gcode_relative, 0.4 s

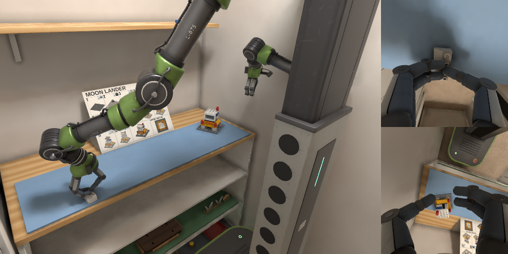R 288 -234 255, 0 0 -100, -40 92 0, 30, tips 0 -24 129, 12 23 130, -12 23 130. L 339 566 30, -1 -1 -100, 8 -100 1, 0, tips 0 9 130, 12 -8 131, -12 -8 131. Base. Camera -396 727 626, 69 -58 -44, -63 -77 3

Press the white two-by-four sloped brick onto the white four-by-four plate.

T2 G91 G1 X16.9 Y-66.0 Z36.4 A1.2 B-0.8 C3.6 S0.0
